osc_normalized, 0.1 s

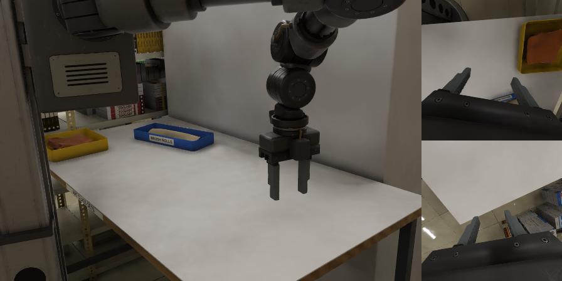R 402 -258 173, 0 0 -100, 100 9 0, 55. L 74 553 246, -1 4 -100, -2 100 4, 90. Base. Camera 22 -938 514, 29 91 -29, 95 -32 -4

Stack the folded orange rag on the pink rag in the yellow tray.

[0.000, 0.000, 0.000, 0.000, 0.000, 0.000, -0.01, 0.020, -0.030, 0.009, -0.016, -0.007, -0.028, -0.63, 0.000, 0.000, 0.000]
